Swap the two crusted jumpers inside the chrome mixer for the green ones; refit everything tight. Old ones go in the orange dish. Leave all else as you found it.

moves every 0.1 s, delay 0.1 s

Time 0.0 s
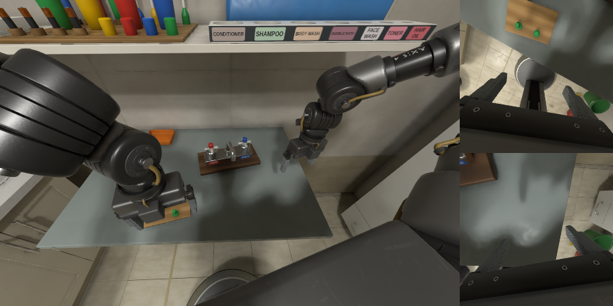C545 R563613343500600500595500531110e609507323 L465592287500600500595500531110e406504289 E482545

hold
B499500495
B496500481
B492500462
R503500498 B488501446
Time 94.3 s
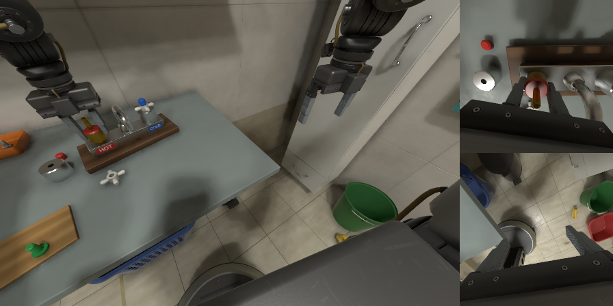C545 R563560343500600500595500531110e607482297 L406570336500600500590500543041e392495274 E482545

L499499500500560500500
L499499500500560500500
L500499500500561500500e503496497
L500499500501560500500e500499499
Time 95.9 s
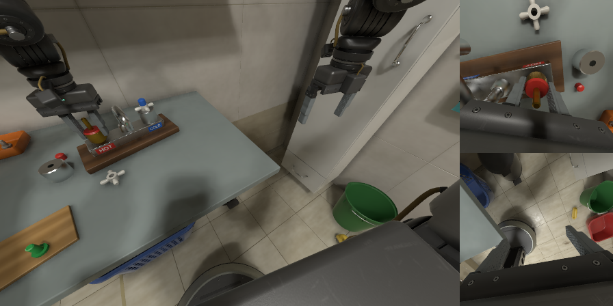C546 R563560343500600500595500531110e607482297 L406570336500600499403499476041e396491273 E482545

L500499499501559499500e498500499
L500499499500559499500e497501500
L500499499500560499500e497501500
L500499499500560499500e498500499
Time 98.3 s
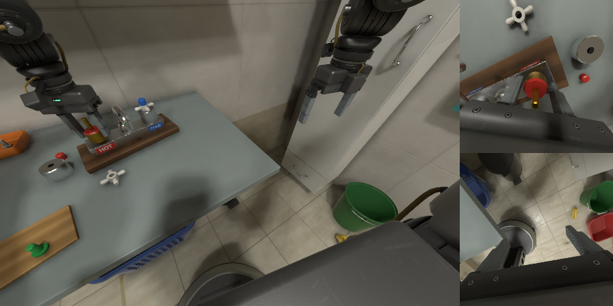C545 R563560343500600500595500531110e608482297 L406570336500600500402500478052e393494274 E482545

L500500500500441499500
L500500500500441500500e500501501
L500500500499441500500e501500501
L500500500499441500500e502498500
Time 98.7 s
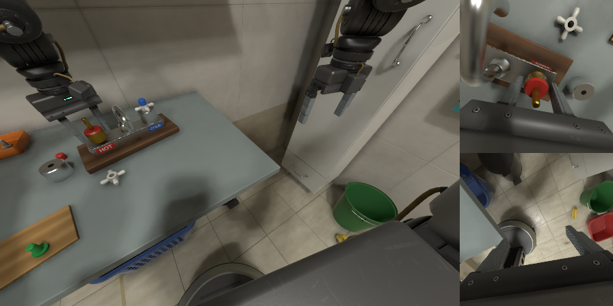C545 R563560343500600500595500531110e608482297 L406570336500600500459500409052e393494274 E482545

L500500500500440500500e500500500
L500500500500441500500e500499499
L500500499500441500500e501499499
L500500500500441500500e500500500
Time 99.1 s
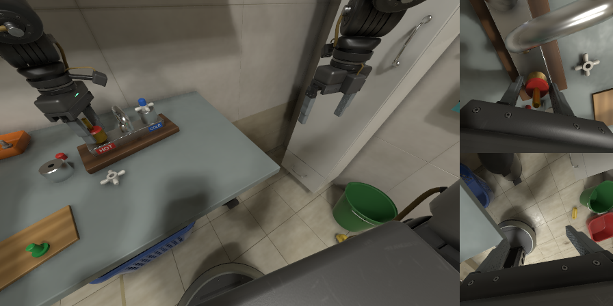C545 R563560343500600500595500531110e608482297 L406570336500600500530500405052e393494274 E482545

L500500500500440500500e500501500
L500500500500441499500e499501501
L500500500500441499500e501499500
L500499500500441499500
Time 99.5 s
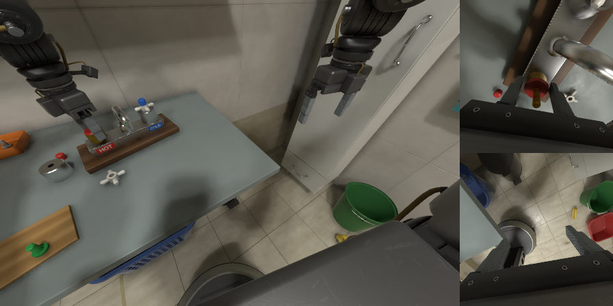C545 R563560343500600500595500531110e608482297 L406570336500600500591500459052e393494274 E482545

L500499499499440500500e501500500
L499500499499441500500
L500500500500445500500e498503502
L500500500500463500500
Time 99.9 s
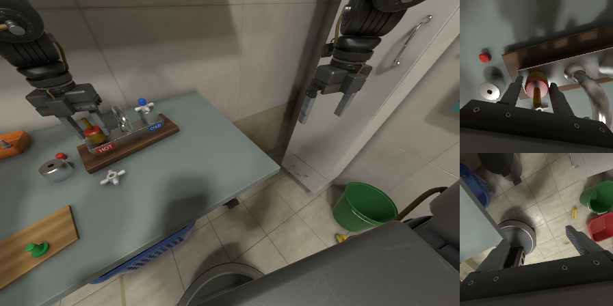C545 R563560343500600500595500531110e607482297 L406570336500600500592500539052e393495274 E482545

L500500500500485500500
hold
L500500500500500500476
hold
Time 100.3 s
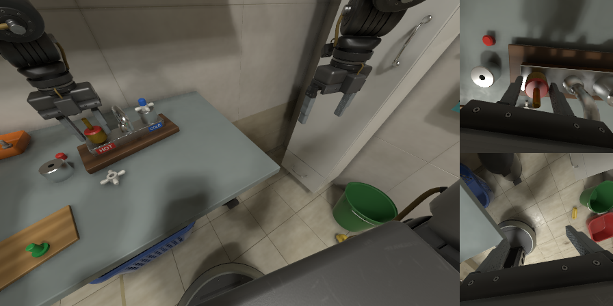C545 R563560343500600500595500531110e608482297 L406570336500600500581500559052e392496275 E482545

hold
hold
L500500499
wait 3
L500500499500523500500
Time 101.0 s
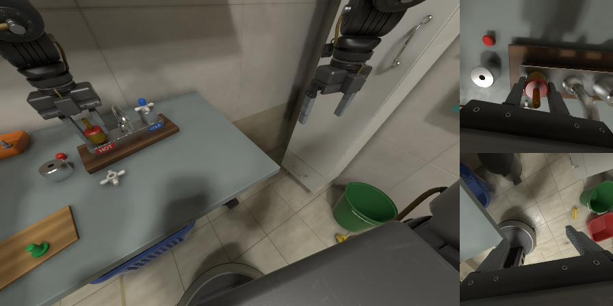C545 R563560343500600500595500531110e608482297 L406570336500600500581500559041e392496275 E482545

L500500499500547500500
L500500499500559500500e507490495
L500500499500560500500
L500500499500560500500
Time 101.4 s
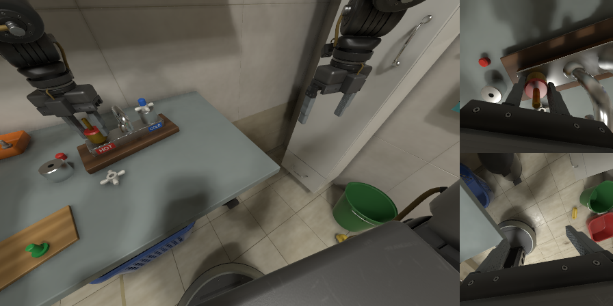C545 R563560343500600500595500531110e608482297 L406570336500600500599500512041e394494274 E482545

L499500499500560500500e502496497
L499500499501560500500e499500499
L499500499501560500500
L499500499500560500500e499500499
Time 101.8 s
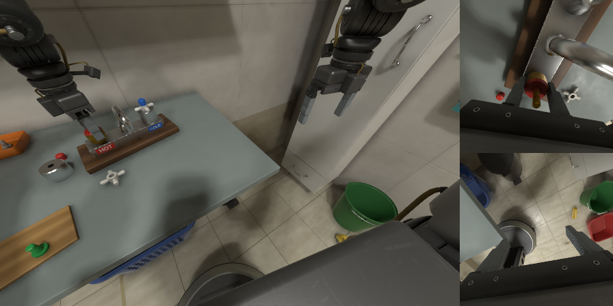C545 R563560343500600500595500531110e607482297 L406570336500600500576500435041e395492273 E482545

L499500499500559500500e498501501
L499500499501559500500
L499500500501559500500e499501500
L499500500501560500500
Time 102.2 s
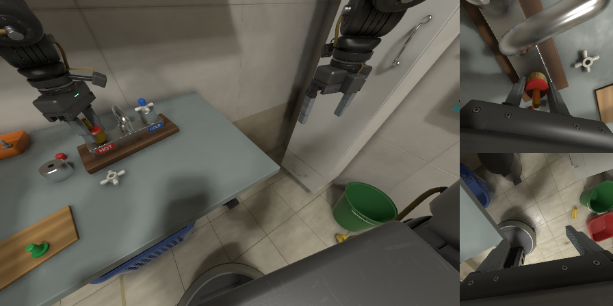C545 R563560343500600500595500531110e607482297 L406570336500600500503500400041e395492273 E482545

L499500500501560500500e498501500
L499500500501560500500e497501500
L499500500501559500500
L499500500501559500500e498501499
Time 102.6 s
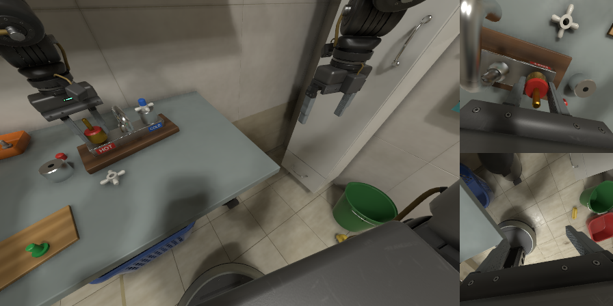C545 R563560343500600500595500531110e608482297 L406571336500600499421499439041e396492273 E482545

L499500500501560500500
L499500500501559500500e497501499
L499500500501560499500e497501499
L500500500501559499500e498501499
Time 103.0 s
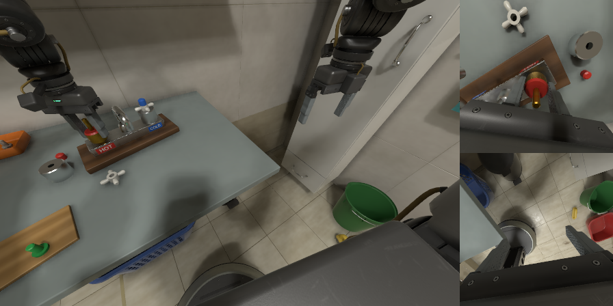C545 R563560343500600500595500531110e607482297 L406571336499600499400500508041e396491273 E482545

L500500500501559499500e498501499
L500500500500559500500e499500499
L500500500500559500500e499500500
L500500500500560500500e499500500
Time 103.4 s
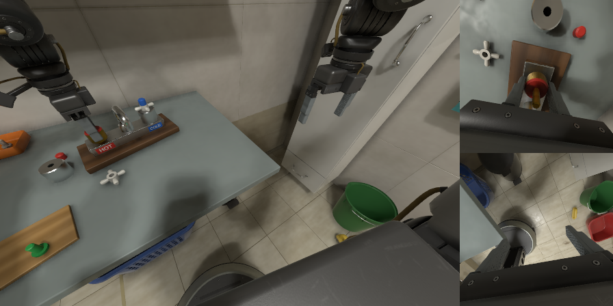C545 R563560343500600500595500531110e608482297 L406570336500600500438500578041e395492273 E482545

L500500500500559500500
L500500500500560500500
L500500500500556500500
L500499499500537500500
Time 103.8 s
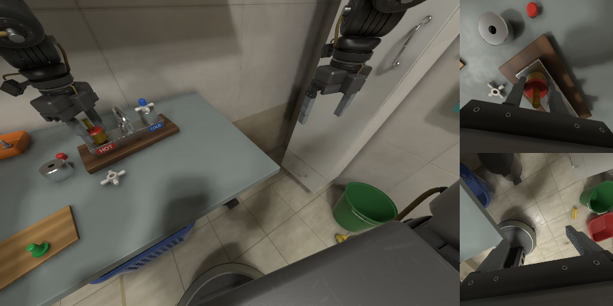C545 R563560343500600500595500531110e608482297 L406571336500600500516500599041e396491273 E482545

L500499499500511500510
L500499499500480500500
L500499500500456500500
L500500500500443500500
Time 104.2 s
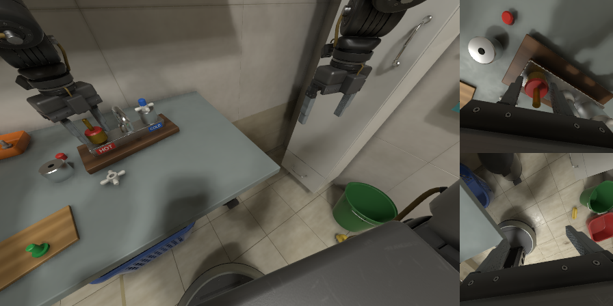C545 R563560343500600500595500531110e608482297 L406571336500600500537500593051e397489272 E482545

L500501500500440500500
L500500500500441500500
L500500500500441500500e494507502
L500500500500441500500e497504501
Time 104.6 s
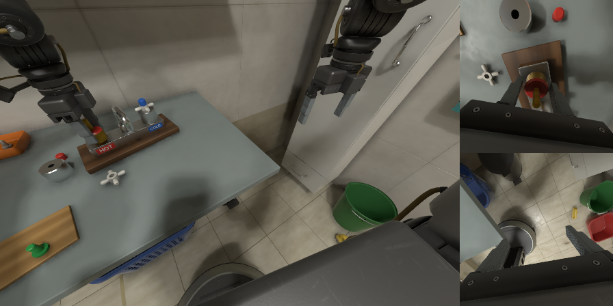C545 R563560343500600500595500531110e608482297 L406571336500600500458500591051e394494274 E482545

L500500500500440500500e499501500
L500500500500441500500e499501500
L500500500500441500500e500500499
L500500500500440499500e500500499
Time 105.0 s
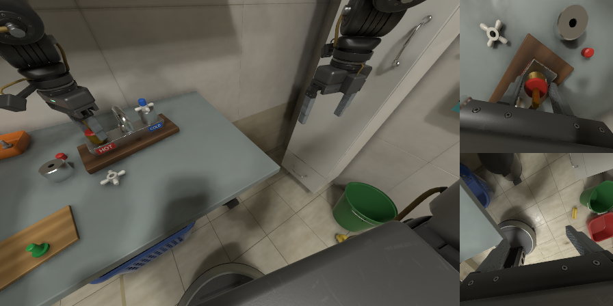C545 R563560343500600500595500531110e608482297 L406571336500600500405500530051e393495274 E482545

L500500500500441499500e500500499
L500500500500441500500e500499499
L500500499499441500500
L500499500499441500500e500500500
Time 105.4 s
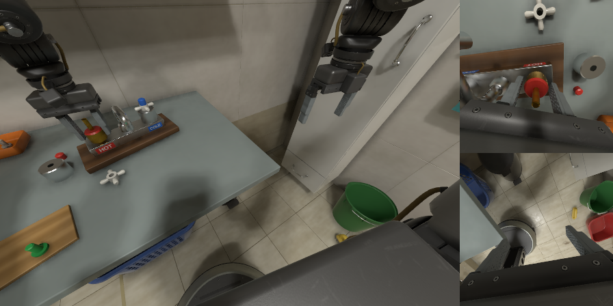C545 R563560343500600500595500531110e607482297 L406570336500600500414500449051e393494274 E482545

L500500500500441500500e500499500
L500499500500441500500e501498498
L500500499500440500500e501499499
L500500500500440500500e501500500
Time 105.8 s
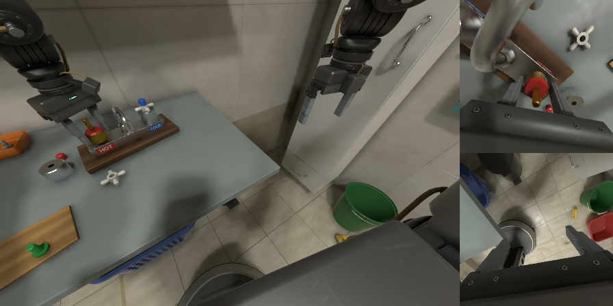C545 R563560343500600500595500531110e608482297 L406571336500600500479500402051e393495274 E482545

L500500500500441500500e500500501
L500500500500441499500e499501501
L500500500500441499500e501499500
L500500500499441500500e501500501
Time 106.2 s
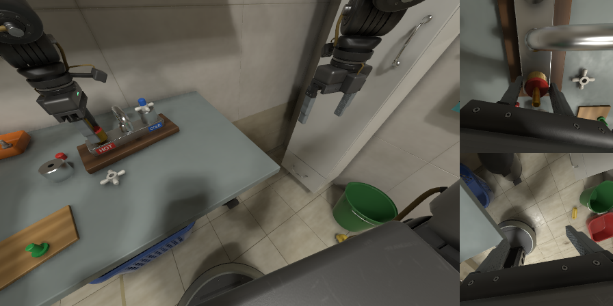C545 R563560343500600500595500531110e607482297 L406570336500600500559500419051e393494274 E482545

L500500500499440500500e501500501
L500500500500440500500e499501500
L500500500500444500500e500500499
L500499499500465500500
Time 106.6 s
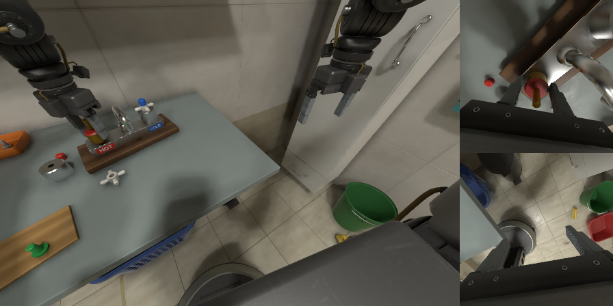C545 R563560343500600500595500531110e608482297 L406571336500600500599500490051e393495274 E482545

L500500500500485500500
hold
L500500500500500500476
hold
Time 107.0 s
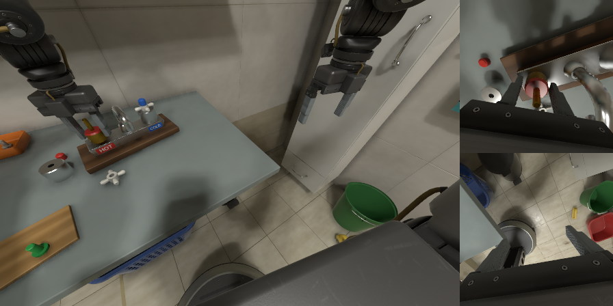C545 R563560343500600500595500531110e608482297 L406571336500600500598500522051e393495274 E482545

hold
hold
hold
hold
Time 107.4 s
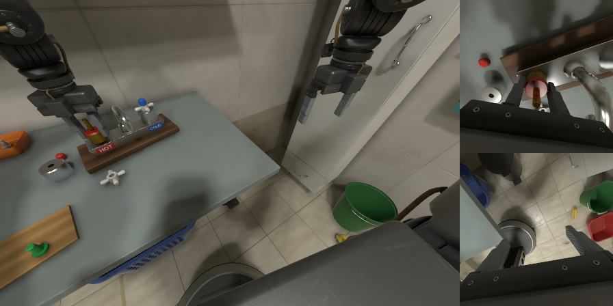C545 R563560343500600500595500531110e608482297 L406570336499600500598501521042e393495274 E482545

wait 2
L499500500500523500500
L500500500500546500500e506491495
L500500500500559500500
L500500500500559500500e504495497
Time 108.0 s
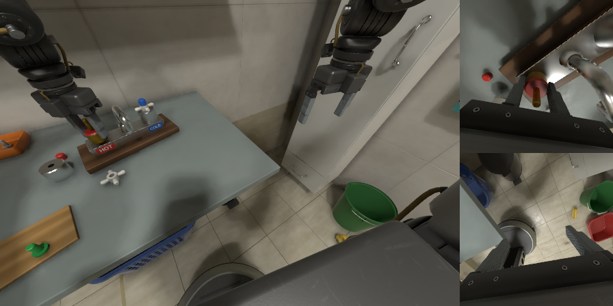C545 R563560343500600500595500531110e607482297 L406571336500600500598500481042e394493274 E482545

L500500500500559500500e500500499
L500500500500560500500
L500500500500560500500e499501500
L500500500500559500500
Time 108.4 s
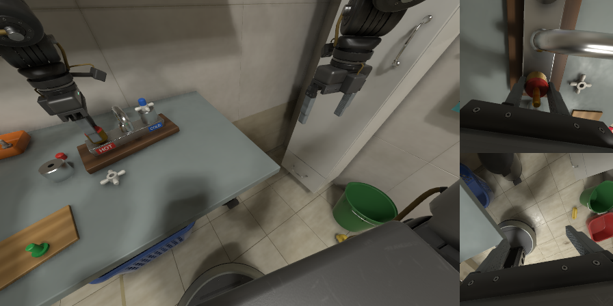C545 R563560343500600500595500531110e608482297 L406571336500600500552500414042e395492273 E482545

L500500500500560500500e498501500
L500500500501560500500e498501500
L500500500501559500500
L500500500501559500500e499501499
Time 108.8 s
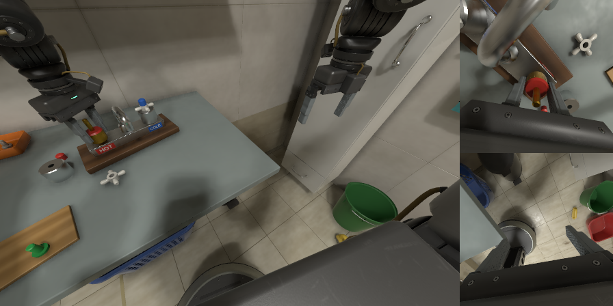C545 R563560343500600500595500531110e608482297 L406571336500600500471500404042e395492273 E482545

L500500500501559500500
L500500499501559500500e497501500
L500500499501560500500e496501500
L500500499500559500500
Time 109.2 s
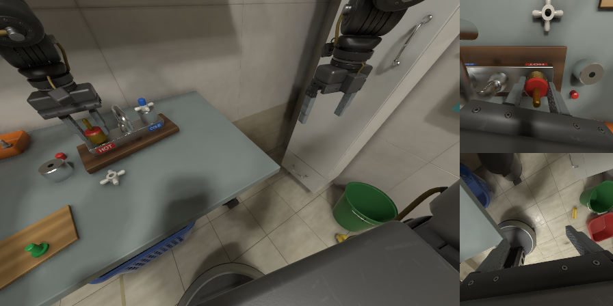C545 R563560343500600500595500531110e608482297 L406571336500600500406500466042e395492273 E482545

L500500499500559500500e498501500
L500500499500559500500
L500500499500559500500e498502500
L500500499500560500500e498502500
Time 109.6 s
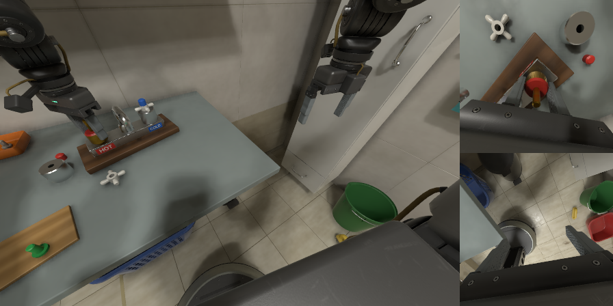C545 R563560343500600500595500531110e608482297 L406571336500600500407500538042e395492273 E482545

L499500499500559500500
L499500499500560500500e499500500
L499500500500559500500
L499500500500560500500e499501500
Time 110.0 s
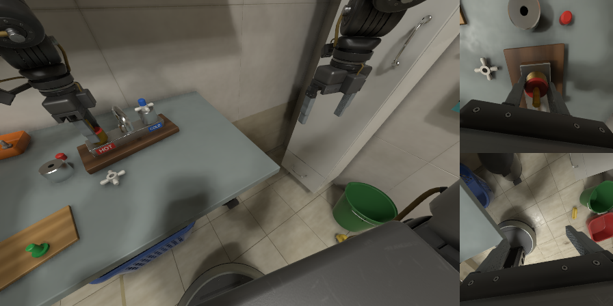C545 R563560343500600500595500531110e607482297 L406571336500600500466500594042e395492273 E482545

L499500500500560500500
L499500500500555500500
L499500500500536500500
L499500500500511500510
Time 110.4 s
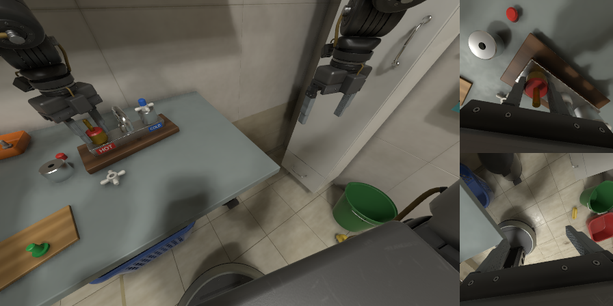C545 R563560343500600500595500531110e607482297 L406571336500600500542500591042e396491273 E482545

L499500500500480500500
L499500500500456500500
L500500500500443500500
L500499500500440500500
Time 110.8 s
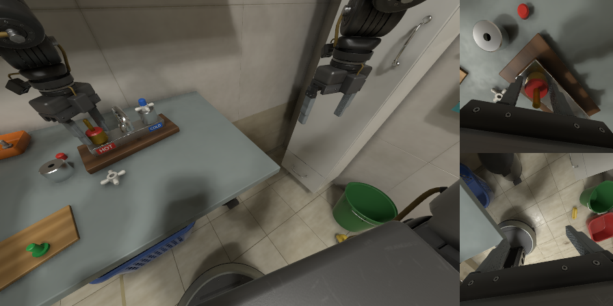C545 R563560343500600500595500531110e608482297 L406571336500600500509500600052e396492273 E482545

L500500499500440500500
L500500500500440500500e497504501
L500500500500441500500e501499499
L501499500500442500500e501499499
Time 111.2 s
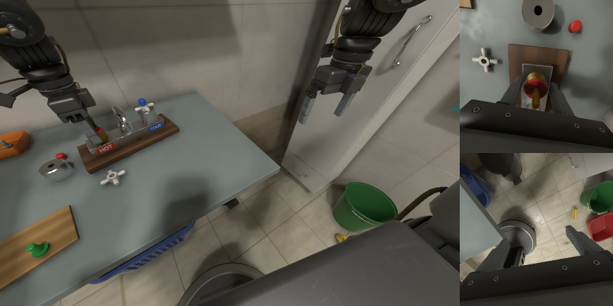C545 R563560343500600500595500531110e608482297 L406571336500600500432500573052e393495274 E482545

L501500499500441500500e499501500
L500500500500441500500e498502500
L499500500500440499500e500499499
L500500500500440499500e500499499
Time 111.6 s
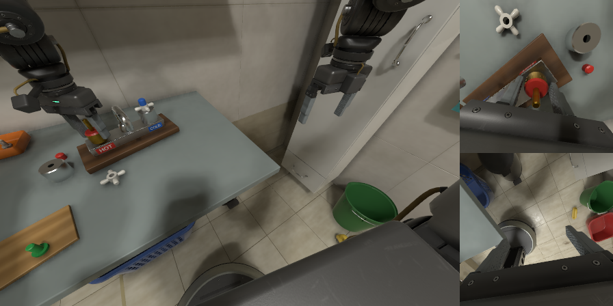C545 R563560343500600500595500531110e608482297 L406571336500600500400500500052e393495274 E482545

L500500500500441500500e501499500
L500500500499441500500e499501501
L500500500499441500500e500501501
L500500500500440500500e500500500
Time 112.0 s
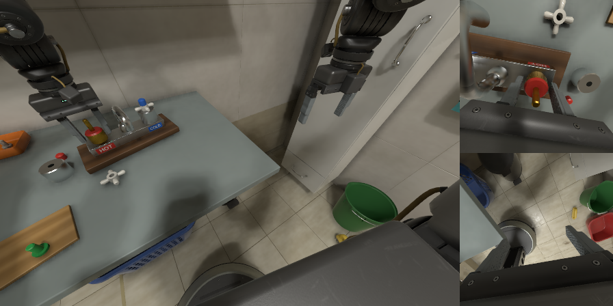C545 R563560343500600500595500531110e607482297 L406571336500600500433500426052e393495274 E482545

L500500500500440500500e500500499
L500499500500441500500e501498499
L500500500500441500500
L500500500500441500500e500500500
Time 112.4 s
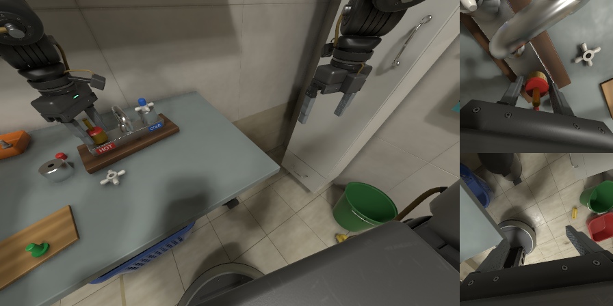C545 R563560343500600500595500531110e608482297 L406571336500600500511500401052e393495274 E482545

L500500500500441499500e500500500
L500499499499441499500e502498499
L500500499499441500500e501499500
L500500500500440500500e501499500
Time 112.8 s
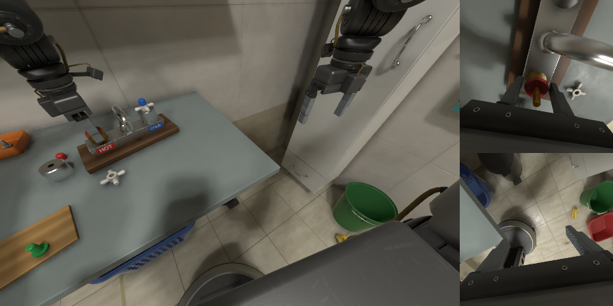C545 R563560343500600500595500531110e608482297 L406571336500600500581500441052e392495274 E482545

L500500500500441500500e500500500
L500500500500445500500e499501500
L500500500500464500500
L500500500500485500500
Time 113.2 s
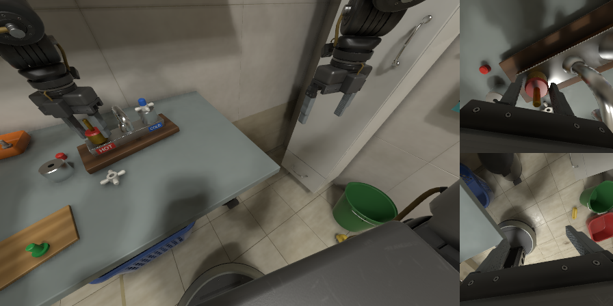C545 R563560343500600500595500531110e608482297 L406571336500600500599500515052e393495274 E482545

hold
L500499500500500500476
hold
hold
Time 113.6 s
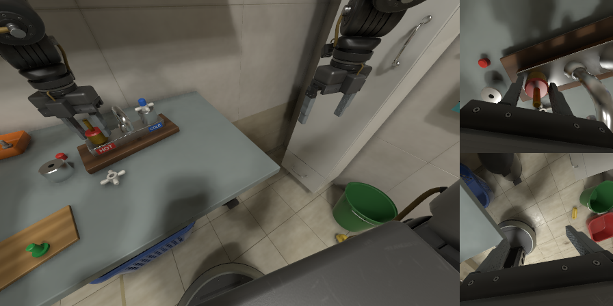C545 R563560343500600500595500531110e608482297 L406571336500600500598500521042e392495274 E482545

hold
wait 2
L500500499500521500500
L500500499500543500500e506492496
L500500499500555500500
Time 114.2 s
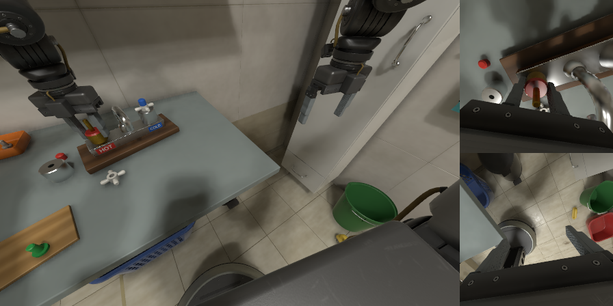C545 R563560343500600500595500531110e608482297 L406571336500600500599500512041e393495274 E482545

L500500499500556500500
L499500500500556500500e502497498
L499500500500555500500e499501500
L499500500500555500500
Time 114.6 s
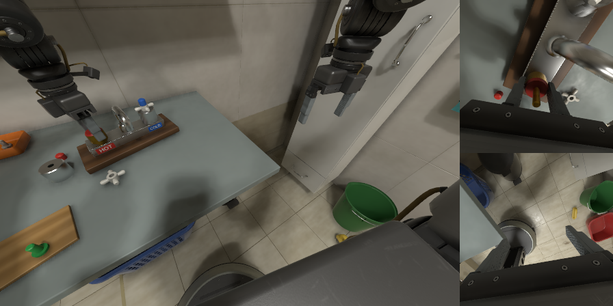C545 R563560343500600500595500531110e607482297 L406571336500600500579500439041e395492273 E482545

L499500500500556500500e499501500
L499500500501556500500
L499500500501555500500e498501499
L499500500501556500500e498501500
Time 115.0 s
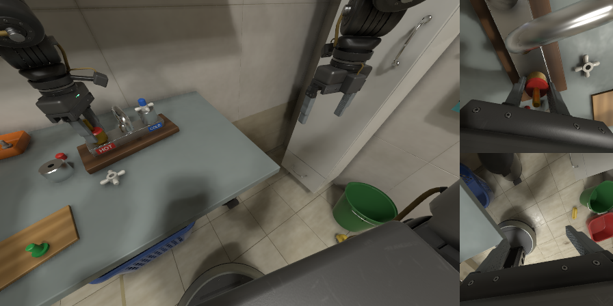C545 R563560343500600500595500531110e607482297 L406571336500600500513500401041e395492273 E482545

L499500500501556500500
L499500500501555500500e499500499
L499500500501556500500
L499500500501555500500e497502499
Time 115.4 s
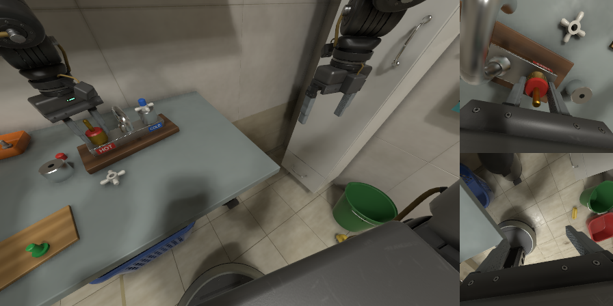C545 R563560343500600500595500531110e607482297 L406571336500600499433499426041e395492273 E482545

L500500500501556500500
L500500500501556500500e496502499
L500500500501555500500
L500500500501551499500e496501499
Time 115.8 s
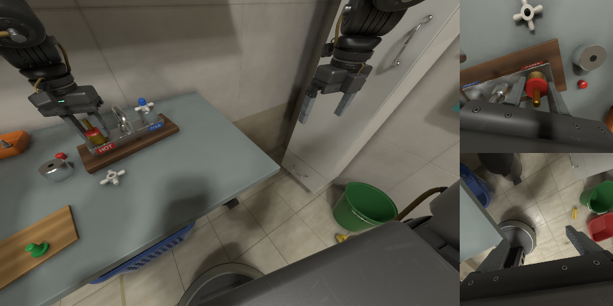C545 R563560343500600500595500531110e607482297 L406571336500600499401499485041e396492273 E482545

L500500500501546499500
L500500500500541499500e496503500
L500500500500537500500
L500500500500534500500
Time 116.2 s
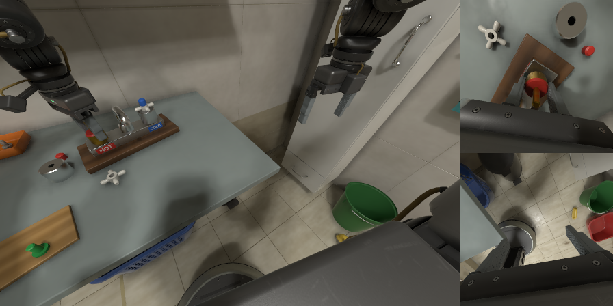C545 R563560343500600500595500531110e607482297 L406571336500600500413500549041e395492273 E482545

L500500500500531500500e500500499
L500500500500527500500
L500500500500523499500
L500500500500515500500e499500500
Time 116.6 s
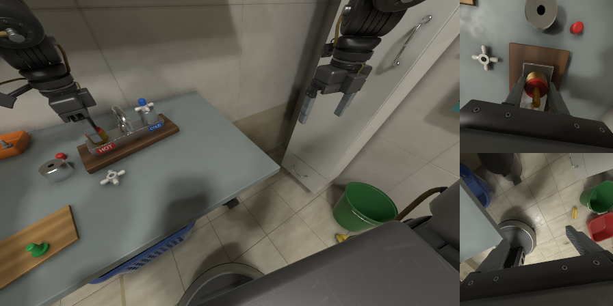C545 R563560343500600500595500531110e608482297 L406571336500600500440500580042e395492273 E482545

hold
hold
hold
L500500500500503500518
hold
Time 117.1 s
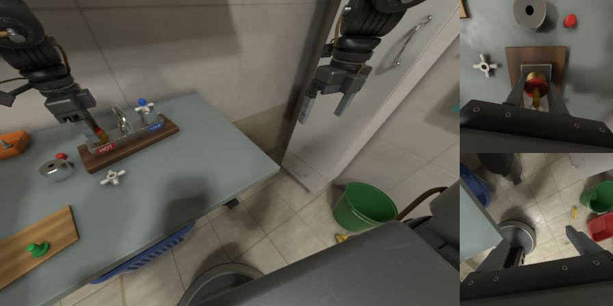C545 R563560343500600500595500531110e608482297 L406571336500600500449500586041e395492273 E482545

hold
hold
hold
hold
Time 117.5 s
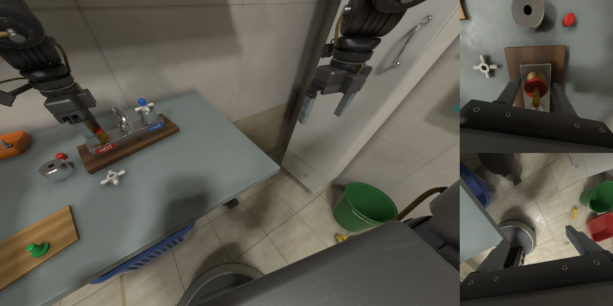C545 R563560343500600500595500531110e608482297 L406571336500600500451500587059e395492273 E482545

hold
hold
L496488495500502500500
L491477490500505500500
L484477482500510500500
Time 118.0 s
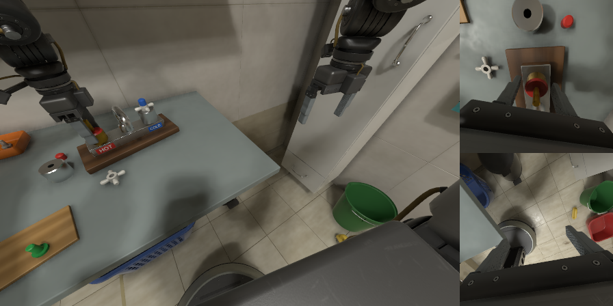C546 R563560343500600500595500531110e608482297 L405568335500600500453500588059e395491272 E482545

L479489475500513500510
L475502472500515500500
L474511471500516499500e468507475
L475518471500516500500e466512477
